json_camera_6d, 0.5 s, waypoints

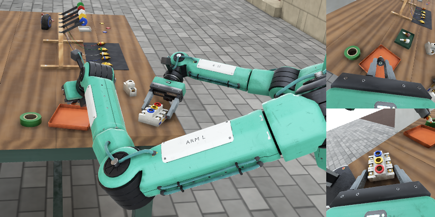R -20 9 1457, -39 78 -50, -91 -25 32, 80. L -266 -27 1333, -45 26 85, 86 -15 50, 22. Camera 657, 9 -90 -43
{"right": {"position": [-0.020, 0.009, 1.457], "rotation": [-0.125, -0.577, -0.807, -0.914, -0.248, 0.320], "gripper": 0.080}, "left": {"position": [-0.266, -0.027, 1.333], "rotation": [-0.254, -0.954, 0.159, 0.856, -0.145, 0.497], "gripper": 0.022}}

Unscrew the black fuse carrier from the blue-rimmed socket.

{"right": {"position": [-0.020, 0.005, 1.458], "rotation": [-0.298, -0.111, -0.948, -0.916, -0.247, 0.316], "gripper": 0.080}, "left": {"position": [-0.266, -0.027, 1.333], "rotation": [-0.254, -0.954, 0.159, 0.856, -0.145, 0.496], "gripper": 0.013}}
